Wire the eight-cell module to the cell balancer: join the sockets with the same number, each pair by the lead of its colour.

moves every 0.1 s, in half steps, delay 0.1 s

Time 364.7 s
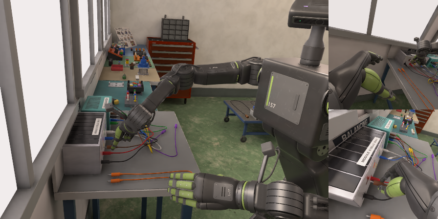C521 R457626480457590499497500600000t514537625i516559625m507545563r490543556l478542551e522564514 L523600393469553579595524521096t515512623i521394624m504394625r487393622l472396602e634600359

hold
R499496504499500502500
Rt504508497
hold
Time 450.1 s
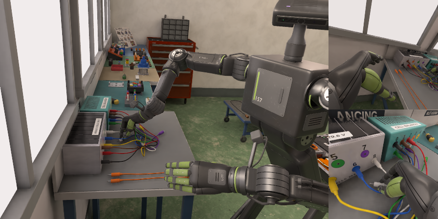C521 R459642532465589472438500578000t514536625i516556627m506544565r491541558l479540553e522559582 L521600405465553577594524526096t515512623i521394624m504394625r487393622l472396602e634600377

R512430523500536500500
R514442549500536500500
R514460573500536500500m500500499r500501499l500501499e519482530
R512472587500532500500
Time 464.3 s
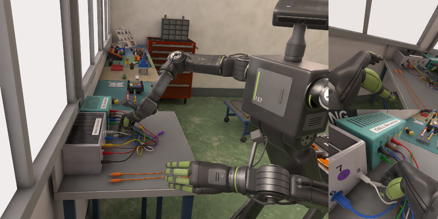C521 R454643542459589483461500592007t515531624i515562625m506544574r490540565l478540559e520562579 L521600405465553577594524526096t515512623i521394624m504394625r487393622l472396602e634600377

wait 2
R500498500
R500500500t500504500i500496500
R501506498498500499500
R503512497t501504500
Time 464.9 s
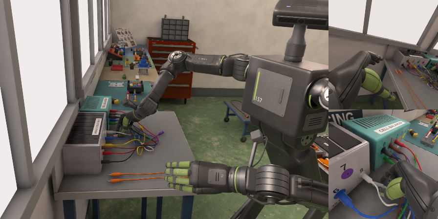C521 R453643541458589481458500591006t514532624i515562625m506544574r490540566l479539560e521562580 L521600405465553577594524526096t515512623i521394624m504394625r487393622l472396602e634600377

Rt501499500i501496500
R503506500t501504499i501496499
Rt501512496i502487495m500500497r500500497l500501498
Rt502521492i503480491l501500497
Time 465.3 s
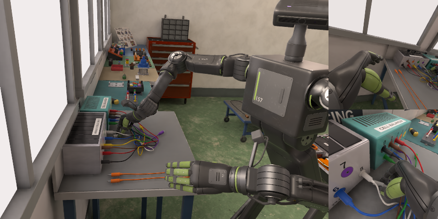C521 R453644541459589480458500591002t515534624i516559626m506544574r490540566l479539560e520562580 L521600405465553577594524526096t515512623i521394624m504394625r487393622l472396602e634600377

Rt503522492i504479491m500500497r500500497l501500497
R502504501m500500497r500500497l501500497
R502502501m500500497r500500497
Rt502521492m500500497r500500497l500500498
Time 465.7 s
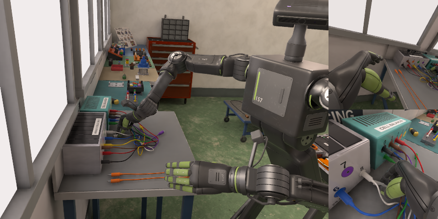C521 R453644541459589480458500591000t515536624i516557625m506544571r490540563l479539556e520562579 L521600405465553577594524526096t515512623i521394624m504394625r487393622l472396602e634600377

R508498507500506500500m500500497r500500497l500500498
R514494512500512500500
R515488516500522500500m500500497r500501497l500501498
R514482517500532500500t502515495i502486495m500500497l500501498
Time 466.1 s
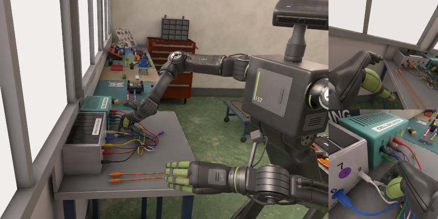C521 R454644542458589482461500592000t515536624i516557625m506545567r490540559l479539554e521562580 L521600405465553577594524526096t515512623i521394624m504394625r487393622l472396602e634600377

R515478513500536500500t501509497i501491497
R513476509500536500500m500500497r499501499l500501499
R513474506500536500500
R512472505501538498500r500501499l500501499
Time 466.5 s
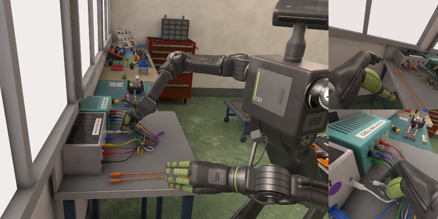C521 R457640545455589493485501599001t515535624i516558625m506545564r490541557l479540552e519562578 L521600405465553577594524526096t515512623i521394624m504394625r487393622l472396602e634600377

R511470502500538500500
R511472502500536500500e486492470
R512472505500536500500r499501499
R510474506502536501500
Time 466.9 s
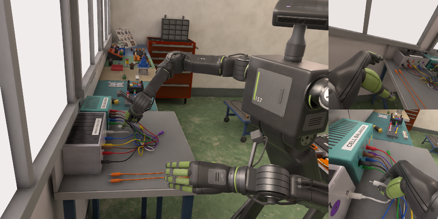C521 R459634546455589505513501599001t514535624i516558625m506545563r490542556l478541551e517560573 L521600405465553577594524526096t515512623i521394624m504394625r487393622l472396602e634600377

R511476509500536500500
R511478509501536498500
R509480511501536498500
R511482512500536500500
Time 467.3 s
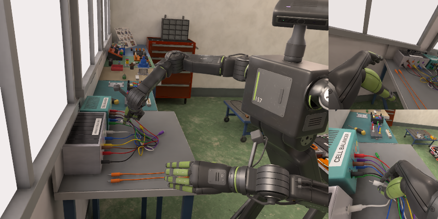C521 R461629548459589517539500592001t514535624i516558625m506545563r489543556l478541551e516560569 L521600405465553577594524526096t515512623i521394624m504394625r487393622l472396602e634600377

R511484518500536500500
R509486526500536500500e496496489
R505492541500536500500t501507498i501494498e498490493
R501496551502534501500t500498502i500502502m500499512r501498510l501498509e500496497
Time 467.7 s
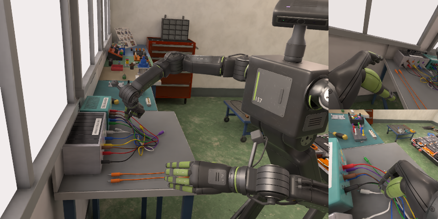C521 R463627553465589528562500578000t515541622i517552623m506545562r489543556l478541551e515560566 L521600405465553577594524526096t515512623i521394624m504394625r487393622l472396602e634600377

R499498547502526501500t500498502
R500500534500518500500t500500502i500500502
R501500517t500503500i500497500
R502498507t500503500
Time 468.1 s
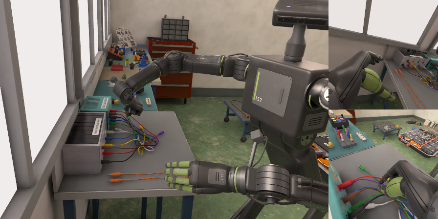C521 R463626562471589535577500564000t515539624i517554626m506543574r490540565l479539559e515559566 L521600405465553577594524526096t515512623i521394624m504394625r487393622l472396602e634600377

Rt501509497i502490496m500500499r500500499l500500499
Rt501512496i502487495m500500497r500500497l500500497
Rt501506498i501494498r500500498l501500498
R499496492500496500500t501503499i500497499
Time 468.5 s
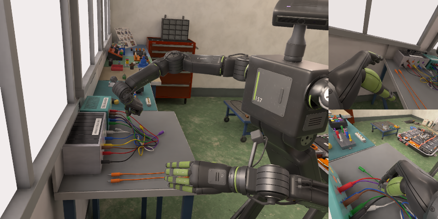C521 R463627563472589535577500563000t515541624i517551625m506544573r490541564l479539559e515560567 L521600405465553577594524526096t515512623i521394624m504394625r487393622l472396602e634600377

R497494479500490500500t501497500i500504500m500500501r500500501l500500501
R491492461500482500500t500492500i499509500m500500503r499500502l500500502
R486492449500474500500
R485502447500470500500r500500502l500500501
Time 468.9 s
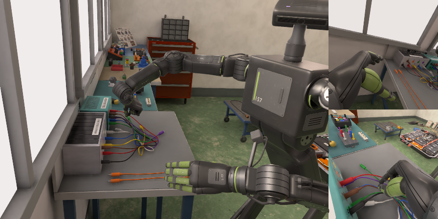C521 R461626558469589533573500569000t515538624i517555625m506544573r490540564l479539558e514559565 L521600405465553577594524526096t515512623i521394624m504394625r487393622l472396602e634600377

R485514456499468502500
R488528471499470502500
R490536481500474500500
R494538492500482500500
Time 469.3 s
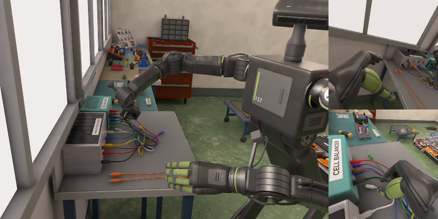C521 R458629548462589525555500583004t515533624i516560625m506544574r490540566l479539559e513560560 L521600405465553577594524526096t515512623i521394624m504394625r487393622l472396602e634600377

R498532499
R502530504
R502532510
R500524524
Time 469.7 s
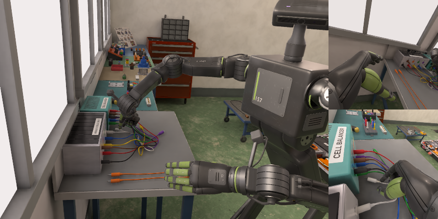C521 R456637547461589522548500587004t515533624i516560625m506544574r490540566l479539559e513563559 L521600405465553577594524526096t515512623i521394624m504394625r487393622l472396602e634600377

R497512534
R497510531
R500516518
R502512507i499501500
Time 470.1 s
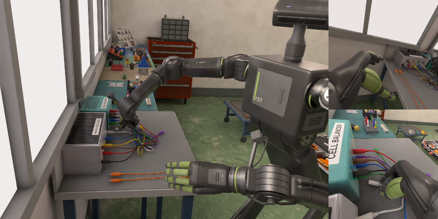C521 R456641553461589522549500587004t515533624i516560625m506544574r490540566l479539559e514565561 L521600405465553577594524526096t515512623i521394624m504394625r487393622l472396602e634600377

R502504501
hold
hold
R504508501t500505500i500497500
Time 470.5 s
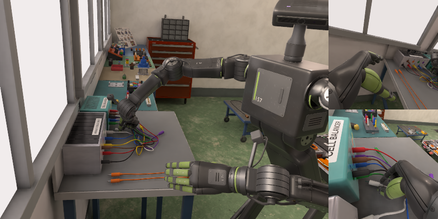C521 R455643553461589522549500587004t515533624i516559625m506544574r490540566l479539559e514566561 L521600405465553577594524526096t515512623i521394624m504394625r487393622l472396602e634600377

R507514501499498502500
R506512500t500505500i500496500
Rt499505500i500496500
Rt498502499i500499500
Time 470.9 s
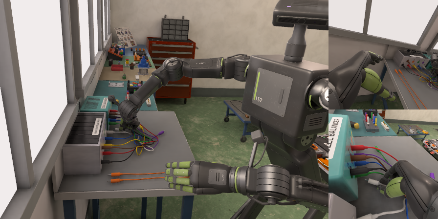C521 R456644553460589521548501588000t517536625i516557625m506544574r490540566l479539559e514567561 L521600405465553577594524526096t515512623i521394624m504394625r487393622l472396602e634600377

Rt499510497i502491497m500500499r500500499l500500499
R502506504t500519493i503483493m500500497r500500497l500500497
Rt501525490i504477490
R503504505m500500497r500500497l501501497
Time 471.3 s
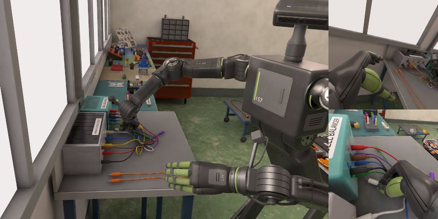C521 R456644553460589521548501588000t517538625i517554625m506544573r490540565l479539558e514567561 L521600405465553577594524526096t515512623i521394624m504394625r487393622l472396602e634600377

Rm500500497r500500497l501501498
Rm500500497l501501498
R505502504m500500497r500500497l500500498
R513498498501504498500m500500497l500500498
R522492490501510498500m500500497r500500497l500500498
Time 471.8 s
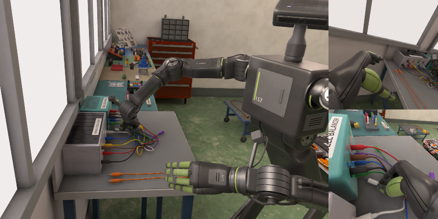C521 R456644553460589521548501588000t518538625i517552625m506544568r490540561l479540554e514567561 L521600405465553577594524526096t515512623i521394624m504394625r487393622l472396602e634600377

R526488475502520501500
R527484465502530501500m500500497r499501498l500501498
R523480470505534504500t500517494i502486494m500500497r499501498
R518478479508534507500t499509497i500494498
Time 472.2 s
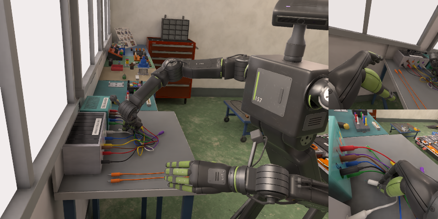C521 R461643549463589527560500580000t517541624i518550624m506544565r490541558l479541552e513567558 L521600405465553577594524526096t515512623i521394624m504394625r487393622l472396602e634600377

R516476487511534509500t501509497i501493497m500501499r500501499l500501499
R515474492512534510500t501511496i501491496r500502499
R515474495512534510500t501512495i502489495r500501500l500500501
R514474499511532509500t502513495i502488495m500500501e498494469
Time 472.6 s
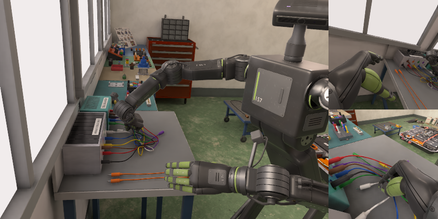C521 R464638545467584543578499563000t515542624i517551625m506545563r490542556l478542551e513568550 L521600405465553577594524526096t515512623i521394624m504394625r487393622l472396602e634600377

R515478513509526508500t502514494i502487494r500500501e499488489
R515480529508518507500t502515494i502486494e499486510
R517486538505514504500t501507498i501494498m500501498r500501498l500501498
R514490536503510503500t501501499i501500500m500500499r500501499l500500499
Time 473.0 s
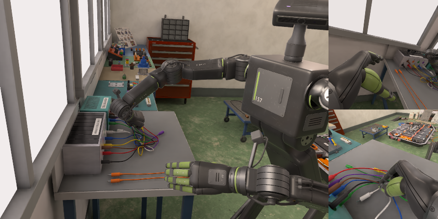C521 R467633548471579554589500546000t515542623i517551624m506545564r490542557l478542552e512566549 L521600405465553577594524526096t515512623i521394624m504394625r487393622l472396602e634600377

R509496523t501500499m500499501r500500501l501499501
Rm500499503r500499503l501499503
Rm500499504r500499503l501499503
Rr500499502
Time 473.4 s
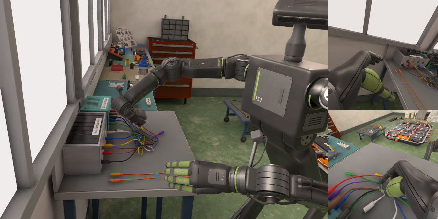C521 R469632553473578557591501542000t515540623i517553625m506544564r490542558l478541552e513565553 L521600405465553577594524526096t515512623i521394624m504394625r487393622l472396602e634600377

Rt499489501i502506501m499498501
Rm500500505
Rt499491501
Ri502505500m500501505
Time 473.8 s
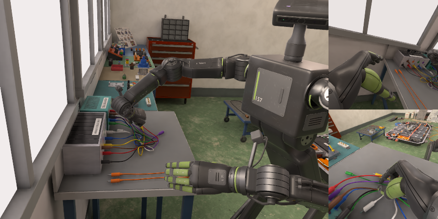C521 R469632553473578557591501542002t514533624i519557626m506543568r490542560l479541554e513565553 L521600405465553577594524526096t515512623i521394624m504394625r487393622l472396602e634600377

Ri502505500m500501505
Rt500501500m500501505
Rt500501500m500501505
Rm499502505
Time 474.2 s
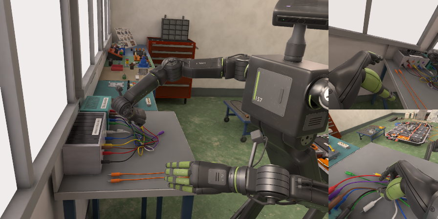C521 R469632553473578557591501542008t514530624i521562626m506544575r490542560l479541554e513565553 L521600405465553577594524526096t515512623i521394624m504394625r487393622l472396602e634600377

Rm499502505
Rm500502505
Rm500502505
Rm500503505
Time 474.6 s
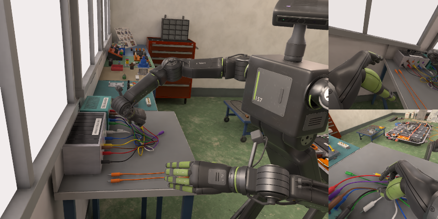C521 R469632553473578557591501542009t514531624i521563626m505546581r490542560l479541554e513565553 L521600405465553577594524526096t515512623i521394624m504394625r487393622l472396602e634600377

Rm500503505
Rm500503505
R500496500497496497500m500501504
R498494499495490496500m500500503
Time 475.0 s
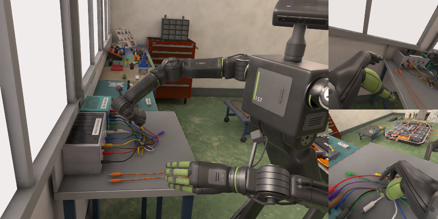C521 R469632553473578557591501542011t514531624i521563626m505550588r490542560l479541554e513565553 L521600405465553577594524526096t515512623i521394624m504394625r487393622l472396602e634600377

R494492498491482492500m500500503
R493490496487474491500m500500503
R491490495485470490500m500500503
R490490497486470488500m500500503
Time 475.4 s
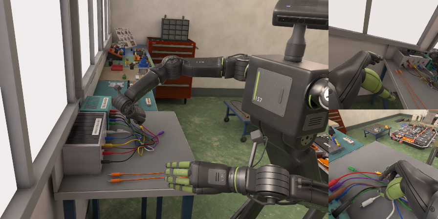C521 R468631552470583548584499554011t514531624i521563626m505550592r490542560l479541554e513563556 L521600405465553577594524526096t515512623i521394624m504394625r487393622l472396602e634600377

R488492495486470488500m500500503
R487494497486472488500m500500503
R485494495488472487500m500500503
R484496497488470487500m500500503
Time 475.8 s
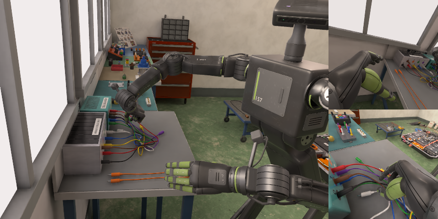C521 R465630550469589532570499571011t514531624i521563626m505550596r490542560l479541554e513560560 L521600405465553577594524526096t515512623i521394624m504394625r487393622l472396602e634600377

R484498497489470485500m500500503
R483500498489470485500m500500503
R481502497492470485500m500500503
R481502497492470485500m500501503
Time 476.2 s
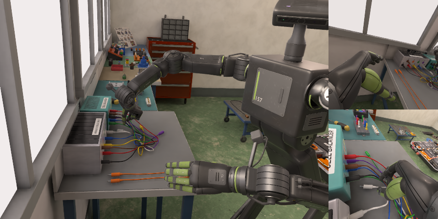C521 R461630549474595518552499585011t514531624i521563626m505550600r490542560l479541554e514558562 L521600405465553577594524526096t515512623i521394624m504394625r487393622l472396602e634600377

R481502497492470485500m500501503
R481502497493472486500m500501503
R486502498493478489500m500501503
R491500498495486493500m500501503
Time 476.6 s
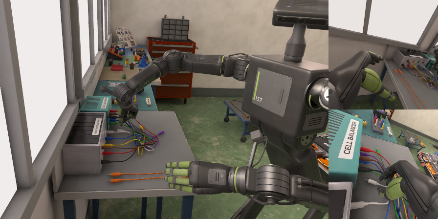C521 R457631547482598507532499595011t514531624i521563626m505551604r490542560l479541554e514558562 L521600405465553577594524526096t515512623i521394624m504394625r487393622l472396602e634600377

R497498500m500501503
R500498500500498500500m500501503
R502498501m500501503
Rm500501503
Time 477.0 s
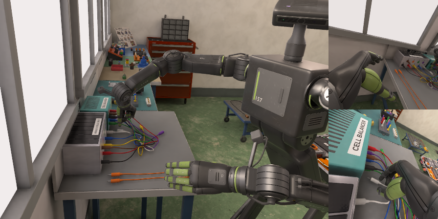C521 R455632547485599504526500597012t514531624i521563626m505552608r490542560l479541554e514558562 L521600405465553577594524526096t515512623i521394624m504394625r487393622l472396602e634600377

Rm500495500
Rm499501503
hold
Rm500504504
Rm500503503
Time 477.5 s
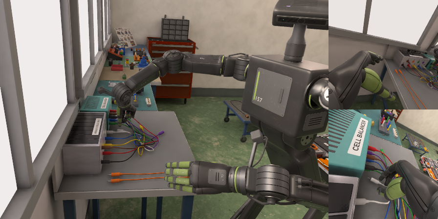C521 R455632547484599504526500597012t514531624i521563626m504552612r490542560l479541554e514558562 L521600405465553577594524526096t515512623i521394624m504394625r487393622l472396602e634600377

Rm500502503
Rm500502503
hold
Rm500502503
hold
Rm500502503
Rm500502502
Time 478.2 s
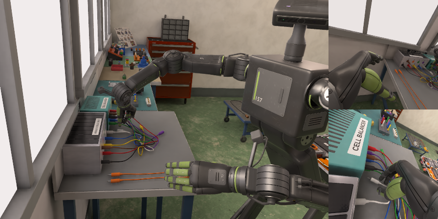C521 R455632547484599504526500597015t514531624i521563626m505558620r490542560l479541554e514558562 L521600405465553577594524526096t515512623i521394624m504394625r487393622l472396602e634600377

Rm500502502
R503500500m500502502
R503510503m500502502
R502524504m500502502
R500532506498498499500m500502502
R502532507498496496500m500502502
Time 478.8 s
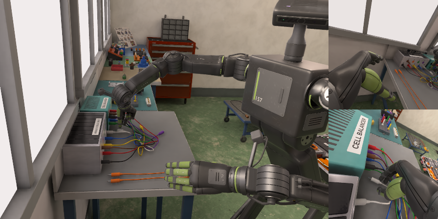C521 R455635547484599504526500596016t514531624i521563626m505561623r490542560l479541554e514560561 L521600405465553577594524526096t515512623i521394624m504394625r487393622l472396602e634600377

R500520513m499502502
R499512520
R497504529498498499500
R495502530498496496500
